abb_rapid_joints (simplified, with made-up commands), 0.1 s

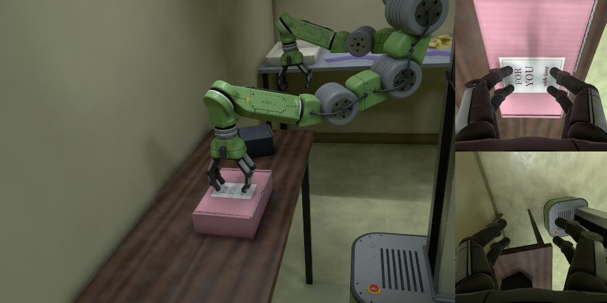R joints 17 -15 91 32 114 154 -76, 465 -319 132, -12 1 -99, -99 11 12, 79, tips 19 -48 146, 18 47 147, -18 47 147, -18 -47 146. L joints 25 16 45 48 54 -139 27, 545 414 87, 0 0 -100, -100 3 0, 60, tips 18 38 147, 18 -38 147, -18 -39 147, -18 38 146. Torso joints 681. Base. Camera 214 1354 673, 30 -85 -44, -95 -28 -12
T_ROB_R: MoveAbsJ [16.9,-14.9,91.1,32.3,113.7,153.6,-76.1], v10, fine, tool0;
T_ROB_R: g_MoveTo 79.1;
T_ROB_R: Set_thumb [18.5,-47.6,146.5];
T_ROB_R: Set_index [18.4,47.4,146.5];
T_ROB_R: Set_middle [-18.4,47.4,146.8];
T_ROB_R: Set_ring [-18.4,-47.3,146.4];
T_ROB_L: MoveAbsJ [25.1,15.5,45.3,48.1,53.7,-139.5,26.7], v10, fine, tool0;
T_ROB_L: g_MoveTo 60.4;
T_ROB_L: Set_thumb [18.2,38.2,146.6];
T_ROB_L: Set_index [18.4,-38.2,147.1];
T_ROB_L: Set_middle [-18.4,-38.6,147.1];
T_ROB_L: Set_ring [-18.4,37.7,146.4];
Set_torso [681.1];
Set_base [0.0,0.0,0.0];

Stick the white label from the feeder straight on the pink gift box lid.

T_ROB_R: MoveAbsJ [17.0,-15.1,91.3,32.4,113.7,153.6,-76.1], v10, fine, tool0;
T_ROB_R: Set_thumb [18.6,-47.4,146.5];
T_ROB_R: Set_index [18.4,47.5,146.9];
T_ROB_R: Set_middle [-18.4,47.7,146.8];
T_ROB_R: Set_ring [-18.4,-47.0,146.7];
T_ROB_L: MoveAbsJ [25.4,13.4,52.9,45.7,58.6,-146.1,31.3], v400, fine, tool0;
T_ROB_L: g_MoveTo 60.2;
T_ROB_L: Set_thumb [18.2,38.4,146.6];
T_ROB_L: Set_index [18.4,-38.1,146.0];
T_ROB_L: Set_middle [-18.4,-38.8,147.2];
T_ROB_L: Set_ring [-18.4,38.2,146.4];
